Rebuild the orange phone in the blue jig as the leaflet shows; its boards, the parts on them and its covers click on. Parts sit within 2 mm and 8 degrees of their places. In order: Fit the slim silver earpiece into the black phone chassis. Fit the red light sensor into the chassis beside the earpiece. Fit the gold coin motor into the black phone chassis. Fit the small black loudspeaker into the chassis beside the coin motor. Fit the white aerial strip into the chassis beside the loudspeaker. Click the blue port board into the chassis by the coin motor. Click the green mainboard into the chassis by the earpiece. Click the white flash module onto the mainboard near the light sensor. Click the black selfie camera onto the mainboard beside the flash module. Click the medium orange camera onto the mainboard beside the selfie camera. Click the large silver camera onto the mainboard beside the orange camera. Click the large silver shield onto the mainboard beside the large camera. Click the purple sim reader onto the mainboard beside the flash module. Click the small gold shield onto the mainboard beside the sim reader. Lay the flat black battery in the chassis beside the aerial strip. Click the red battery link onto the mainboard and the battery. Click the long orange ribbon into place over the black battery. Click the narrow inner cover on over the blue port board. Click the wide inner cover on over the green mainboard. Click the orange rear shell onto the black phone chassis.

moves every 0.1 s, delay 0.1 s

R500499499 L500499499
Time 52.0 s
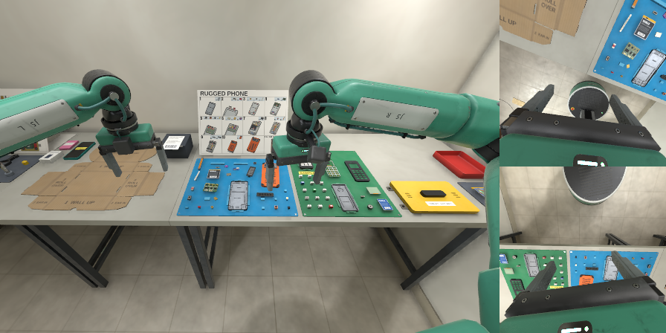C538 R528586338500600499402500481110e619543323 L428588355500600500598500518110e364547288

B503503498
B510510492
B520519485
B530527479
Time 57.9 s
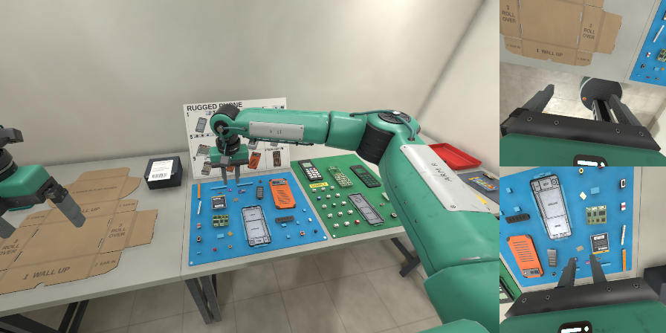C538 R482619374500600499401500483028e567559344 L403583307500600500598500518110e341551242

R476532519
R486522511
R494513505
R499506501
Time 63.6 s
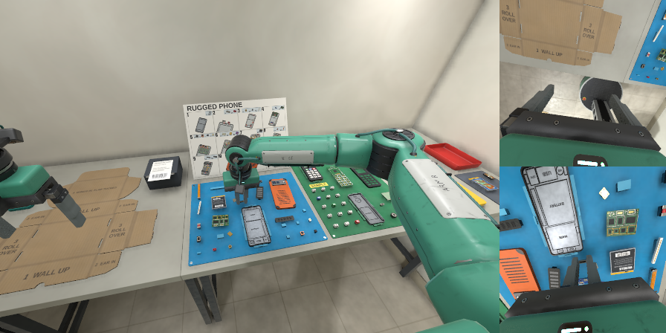C538 R496635366500600500402500481015e583565342 L403583307500600500598500518110e340551242

R513506491e511505497
R506504496e503502499
hold
hold
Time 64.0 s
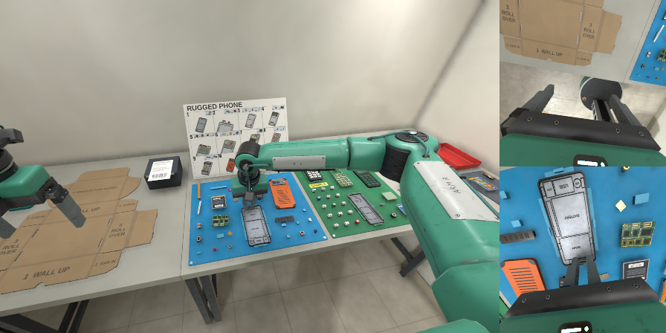C538 R501638362500600499402500481015e590566340 L403583307500600500598500518110e340551242

R501500499
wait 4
R500500499
R499501498
hold
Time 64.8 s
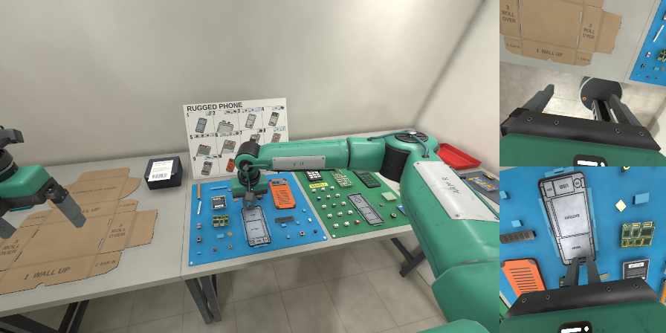C538 R501638362500600499402500481015e589566340 L403583307500600500598500518110e340551242

R501501499
hold
hold
hold
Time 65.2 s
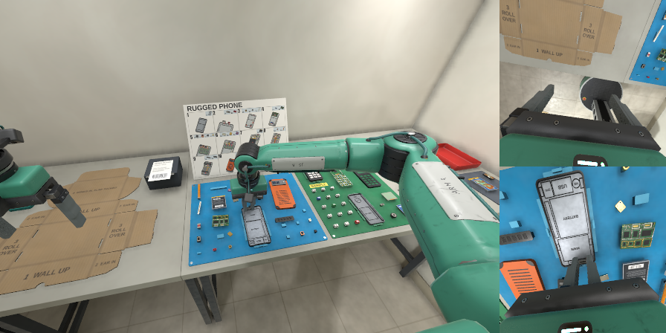C538 R501639362500600499402500481015e589566340 L403583307500600500598500518110e340551242

hold
hold
hold
hold
R501500500499500500504
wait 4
R501499499
hold
R501498499
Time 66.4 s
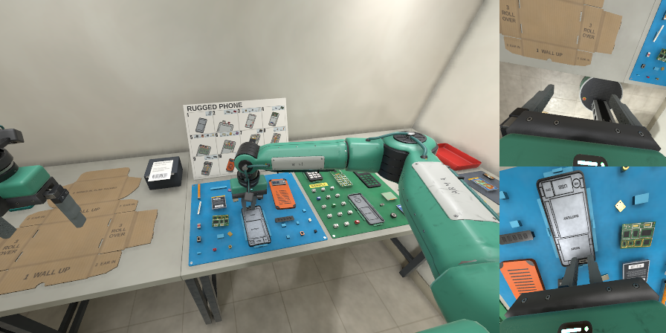C538 R501639362500600498402500481019e589566340 L403583307500600500598500518110e340551242

R501497499501500500507
hold
hold
hold
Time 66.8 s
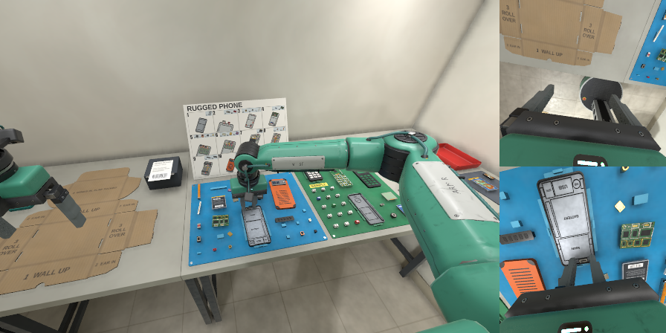C538 R501638362500600499402500481026e589566340 L403583307500600500598500518110e340551242

hold
hold
R500499499500500501474
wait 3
R501500499
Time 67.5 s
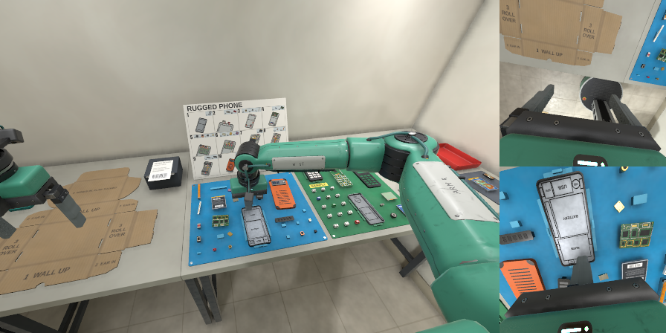C538 R501638362500600499402499481000e589566340 L403583307500600500598500518110e340551242

R501500498
R501501498
R501502498
R501503499
R501504499
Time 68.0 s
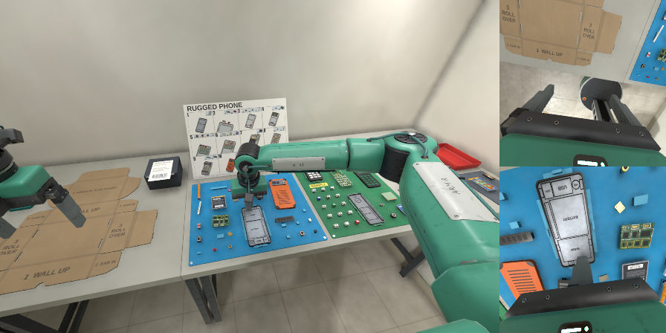C538 R501639362500600499402499481000e590567340 L403583307500600500598500518110e340551242

hold
hold
R501502499
R501499499
R501494499
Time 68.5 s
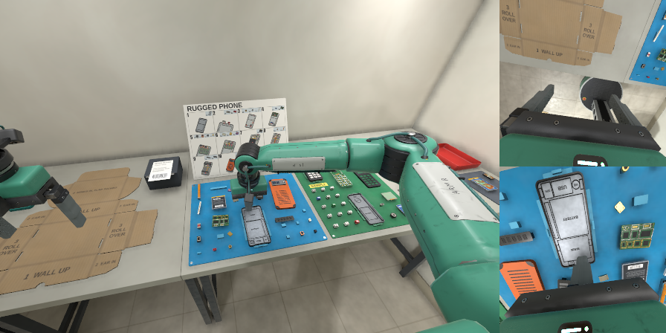C538 R501639362500600499402499481000e590567340 L403583307500600500598500518110e340551242

R501490498500500500518
R501490497500501500500
R499493496500503500500
R495496491500510500500
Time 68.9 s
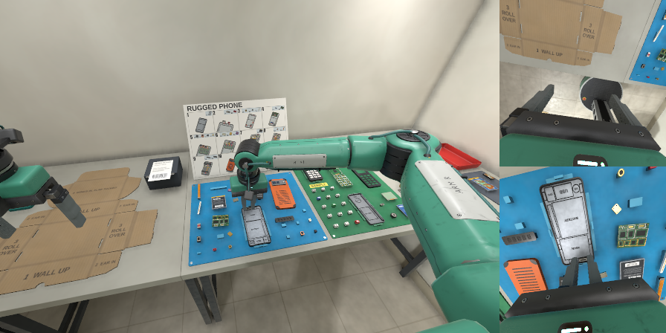C538 R500635361500600499401500483018e590565340 L403583307500600500598500518110e340551242

R491498485500517500500
R487499477499526500500
R484499472499533500500
R482500469500536500500
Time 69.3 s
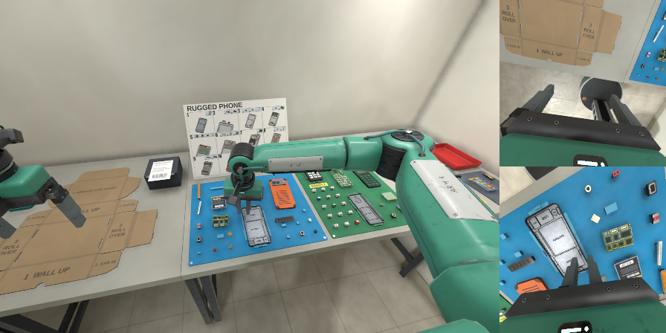C538 R496635354500600498401500514018e587565340 L403583307500600500598500518110e340551242

R481500468500537500500
R481499468500538500500e480501504
R481499468500539500500
R481499468500538500500
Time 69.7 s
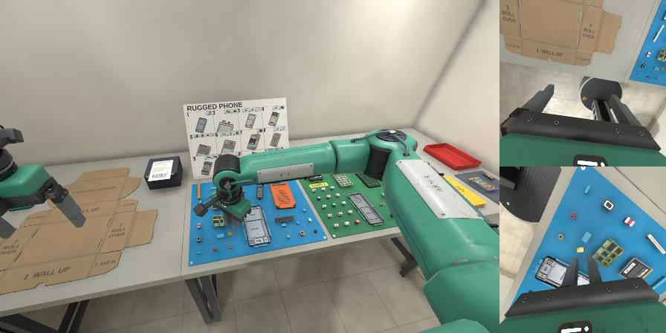C538 R487635340499600499424500565018e580566342 L403583307500600500598500518110e340551242

R482500469500537500500
R484500472500533500500
R486500476499528500500
R491500484500519500500
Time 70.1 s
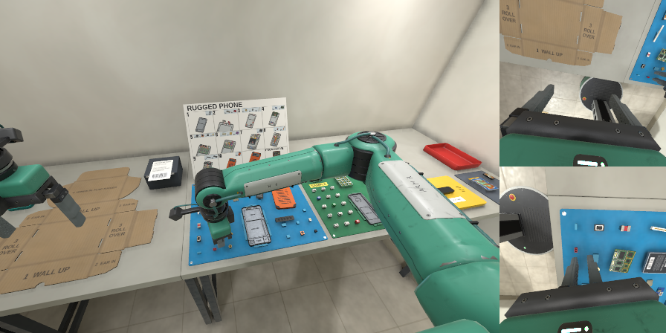C538 R478635327500600499470501596018e569569344 L403583307500600500598500518110e341551242

R496501491500511500500
R499502496500505500500
R501502498
hold
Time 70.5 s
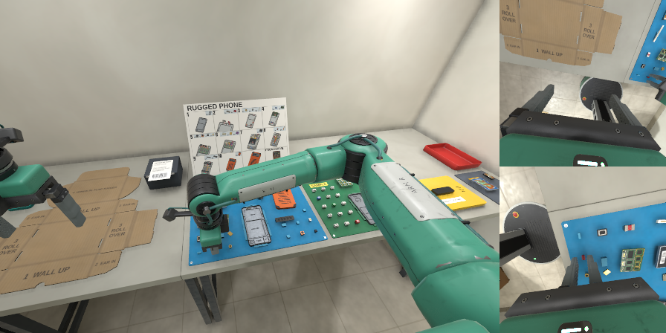C538 R476636325500600499481501598018e567570344 L403583307500600500598500518110e341551242

hold
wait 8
R500500500500500500493
R499501501
R499502500501500501500
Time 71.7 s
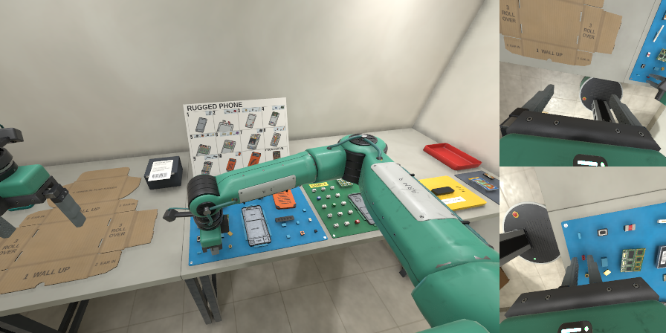C538 R476636325500600499480501598011e566570344 L403583307500600500598500518110e341551242

R500503500
R501503499
hold
R500500499
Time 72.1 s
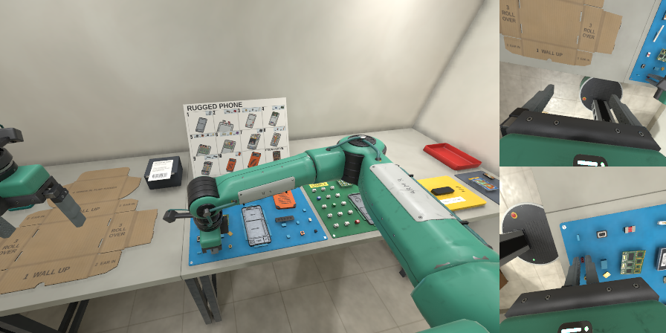C538 R476637325499600500480500598011e566571344 L403583307500600500598500518110e341551242

R500500500500500500495
hold
hold
hold
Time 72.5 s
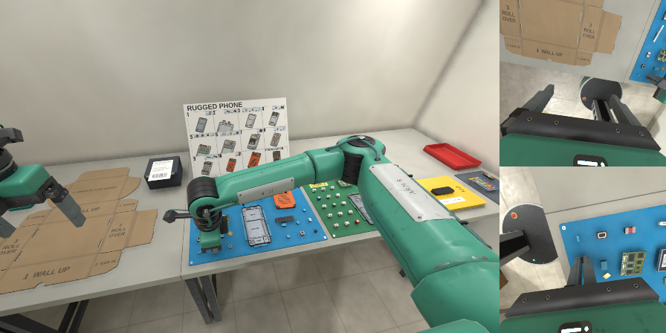C538 R475638325499600499480500598005e566571344 L403583307500600500598500518110e341551242

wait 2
R501498499
R502496500
R505494503
R509493508
R516494518
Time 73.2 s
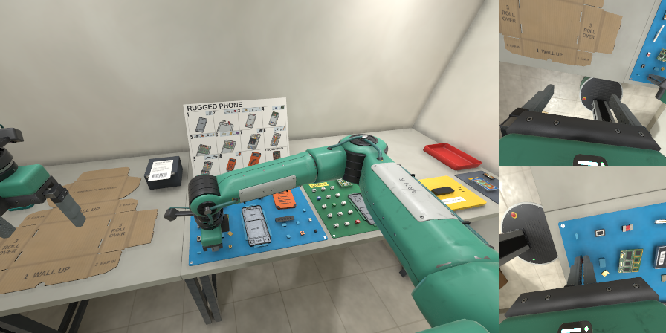C538 R477636327499600500480500598005e568570344 L403583307500600500598500518110e341551242

R523496528
R528498536
R531499540
R533499541
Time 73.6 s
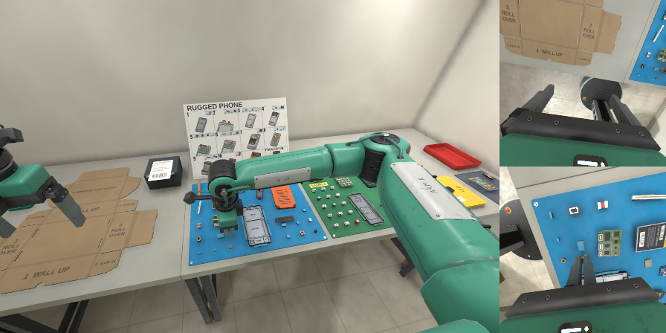C538 R489635342499600499480501598005e581568342 L403583307500600500598500518110e340551242

R533499540e526495494
R531500538e523496494
R528501535e517498495
R522503527
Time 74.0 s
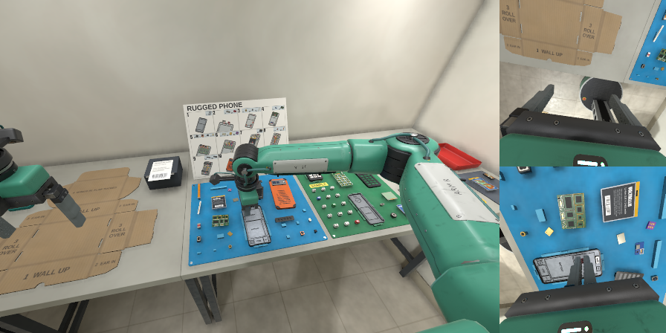C538 R502635359499600499480501598005e592567339 L403583307500600500598500518110e340551242

R515504518500500500500
R508504509
R504503503
hold
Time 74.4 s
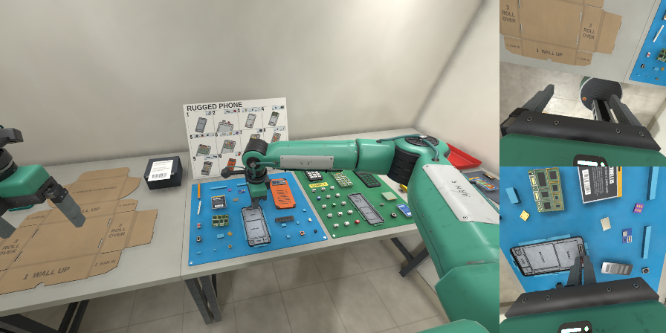C538 R506637364499600499480501598005e595567338 L403583307500600500598500518110e340551242

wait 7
R500500499
R501501499
R501502499
R501501499501501500500
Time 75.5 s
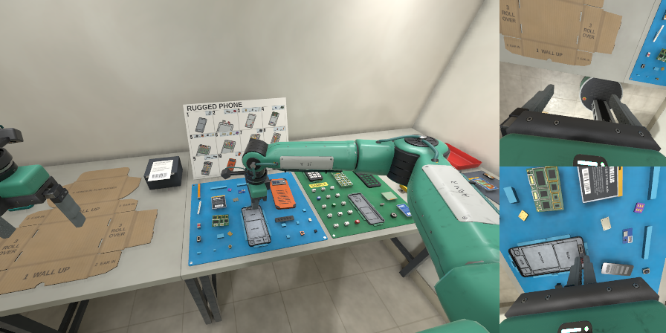C538 R506638364499600499480501598005e594568338 L403583307500600500598500518110e340551242

hold
R501499499500500500500
hold
hold
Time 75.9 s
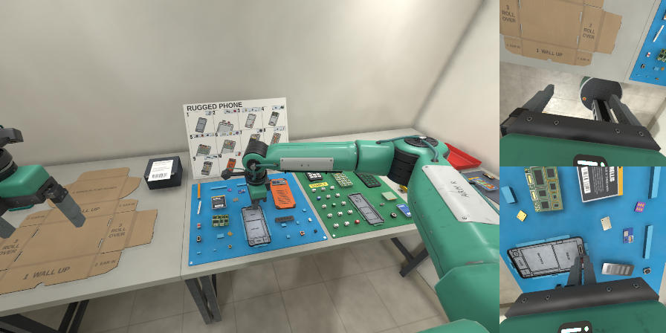C538 R506638364500600500481500598005e594568338 L403583307500600500598500518110e340551242

R501500499500500500510
R501500499500500500505
hold
hold
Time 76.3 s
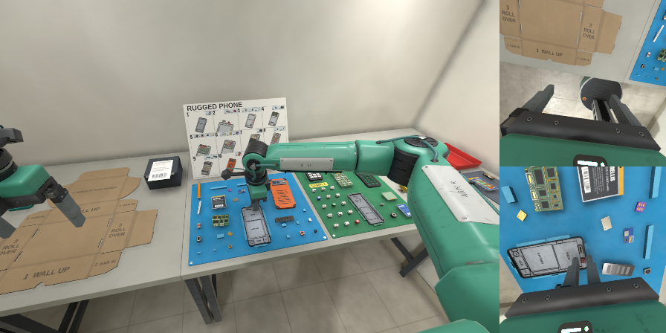C538 R506638364500600499481500598015e594568338 L403583307500600500598500518110e340551242

hold
R501499500
R501498500
hold
R501497499500500500506
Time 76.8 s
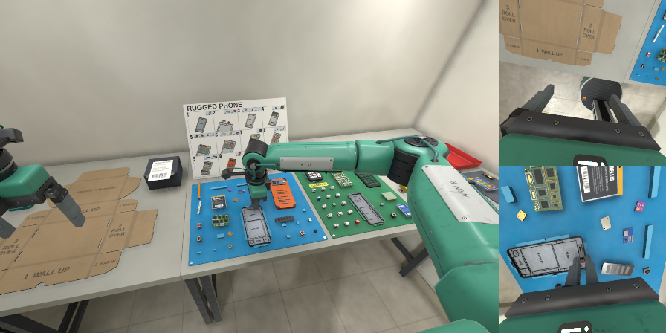C538 R506638364500600499481501598010e594568338 L403583307500600500598500518110e340551242

hold
hold
hold
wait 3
R500500499500500500484
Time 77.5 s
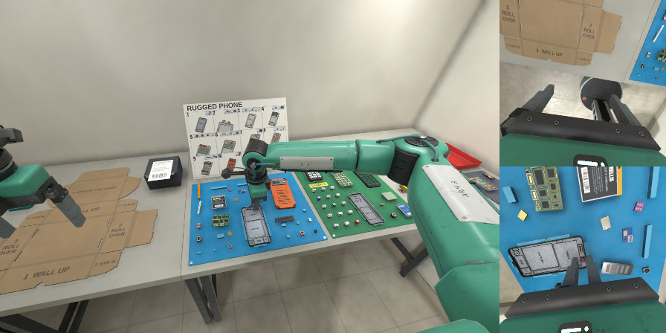C538 R506638364500600499481501598016e594568338 L403583307500600500598500518110e340551242

hold
R501499499
hold
R501499498
R502500497
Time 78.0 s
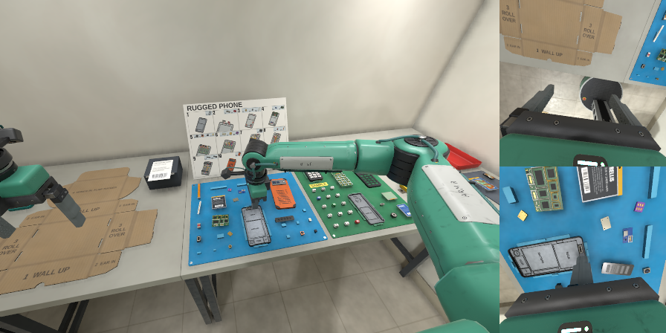C538 R506638364500600499481501598000e594568338 L403583307500600500598500518110e340551242

R502501498
R502501499
R501501499
R501501499
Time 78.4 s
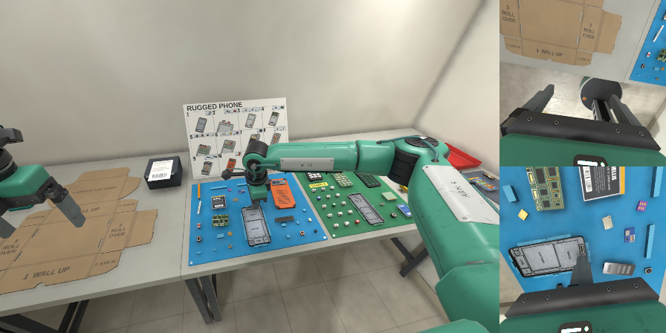C538 R507638363500600499481501598000e595568338 L403583307500600500598500518110e340551242

hold
hold
R500501498
hold
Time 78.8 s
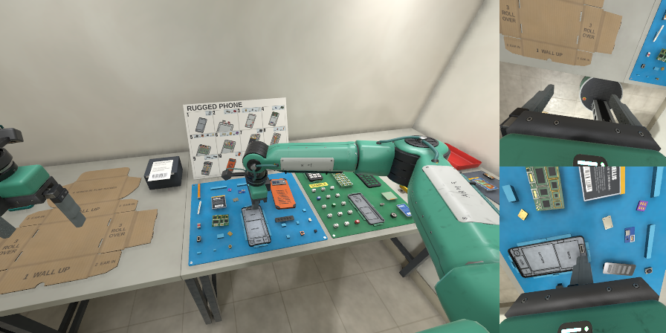C538 R507638363500600499481501598000e595568338 L403583307500600500598500518110e340551242

R500501497500500501500
R500502498
hold
R500503498
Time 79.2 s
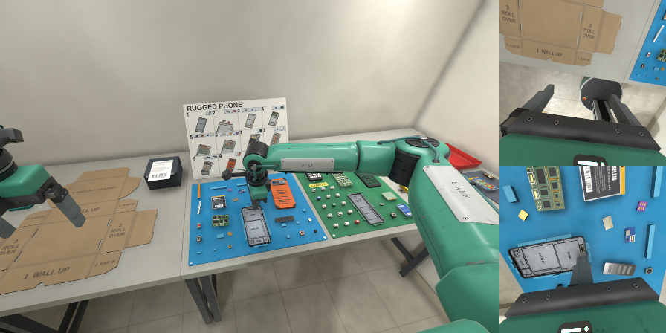C538 R506638363499600500481500598000e595568338 L403583307500600500598500518110e340551242

R500504498
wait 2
R501501498
R501498498
R501493498
R500489498500500500521
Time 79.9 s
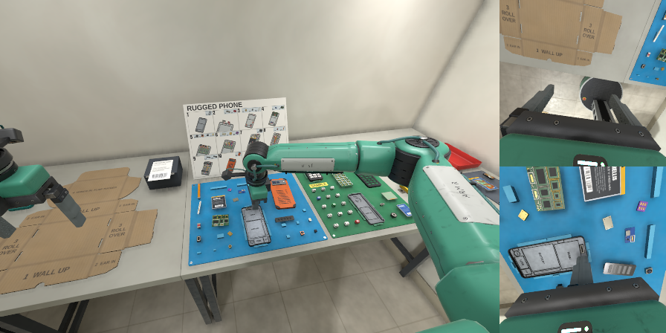C538 R506638363499600500481500598000e595568338 L403583307500600500598500518110e340551242

R500489497
R499492495
R495496488
R489499478500501500500
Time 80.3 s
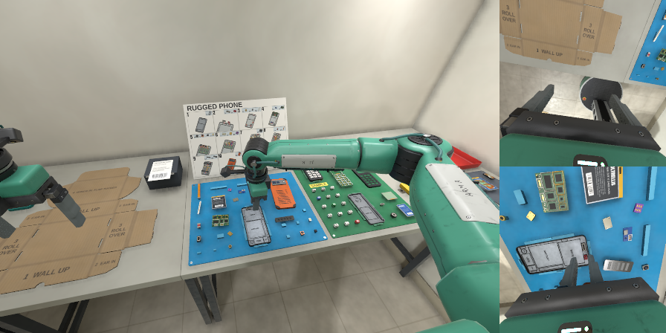C538 R506634361499600500481500598021e595566338 L403583307500600500598500518110e340551242

R483500467
R479499458500501500500
R477499453500501500500
R476500453500502500500
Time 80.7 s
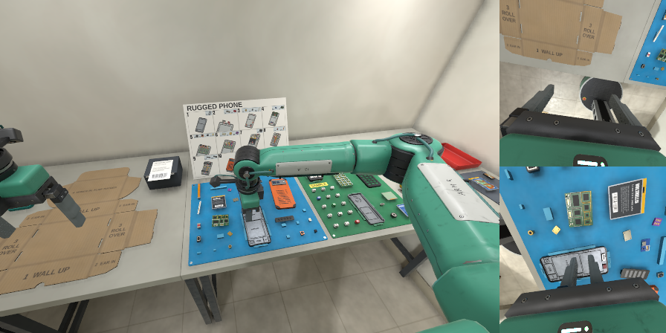C538 R499634349499600500482500598021e590567339 L403583307500600500598500518110e340551242

R479500458e475500506
R482500464
R488501475499501501500
R494502485
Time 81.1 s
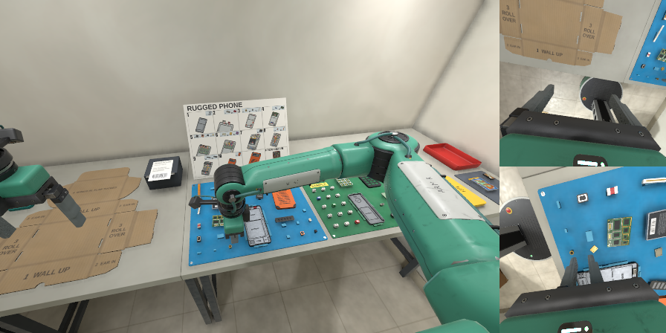C538 R489634331500600500484500599021e580568342 L403583307500600500598500518110e341551242

R498502494500500500500
hold
R501500499
R501500499
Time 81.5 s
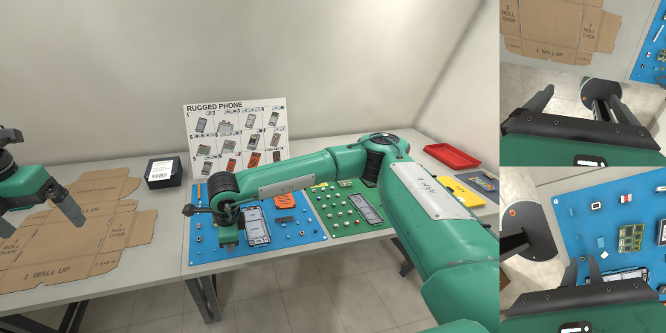C538 R487635327500600500485500599021e578569343 L403583307500600500598500518110e341551242

hold
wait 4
R501500499500500500493
R501501499
R501503500
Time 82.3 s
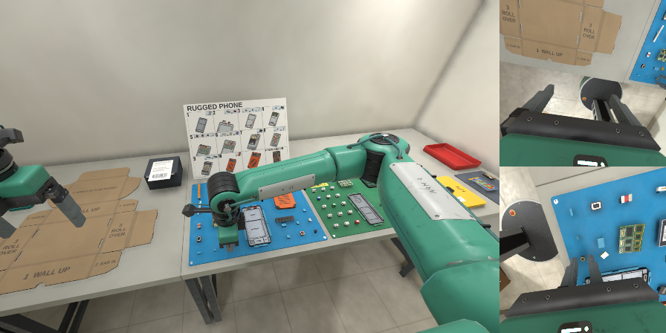C538 R487636327500600499485500599014e577569343 L403583307500600500598500518110e340551242

R501504500
R501503499
R501502499
hold
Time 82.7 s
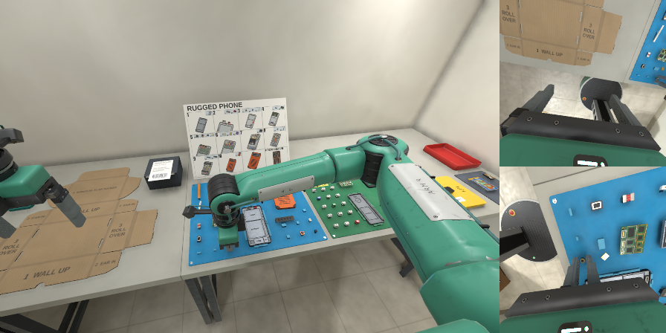C538 R486637327500600499485501599014e577570343 L403583307500600500598500518110e340551242

hold
R501500499500500501494
hold
R502499499
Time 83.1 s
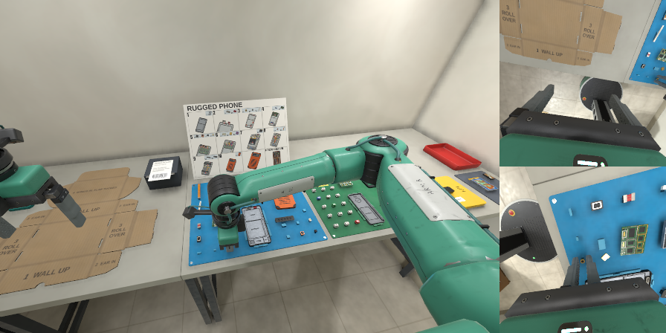C538 R486638327499600499485500599008e578570342 L403583307500600500598500518110e341551242

hold
R501499500500500500497
hold
hold
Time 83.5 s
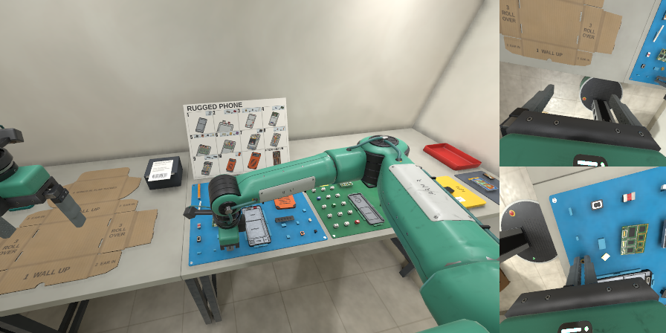C538 R487638327499600499485500599007e578570342 L403583307500600500598500518110e340551242

hold
R501498499
R502496499
R508493501
R515493503500499500500
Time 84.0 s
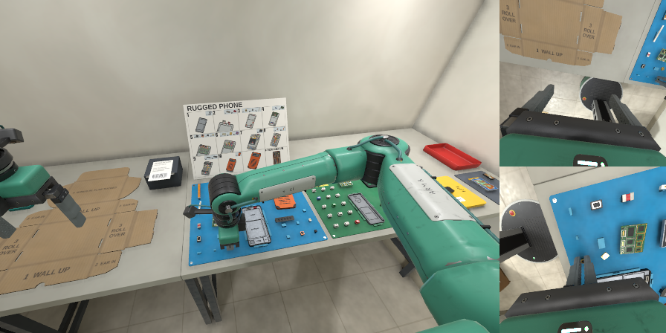C538 R487637327499600499485501599007e578570342 L403583307500600500598500518110e341551242

R525495506500498500500
R532498508500498500500
R530502507500498500500
R523504505500498500500
